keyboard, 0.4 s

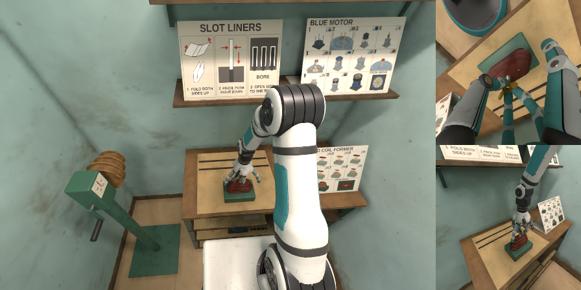R 125 816 502, 0 100 0, -8 0 100, 15, tips 0 -15 146, 89 -29 145, 8 12 146, -10 13 146, -90 -29 145. Base. Camera 1805, 0 74 67, 100 0 0

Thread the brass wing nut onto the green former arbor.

> a2 f3 s2 i1 l1 x14
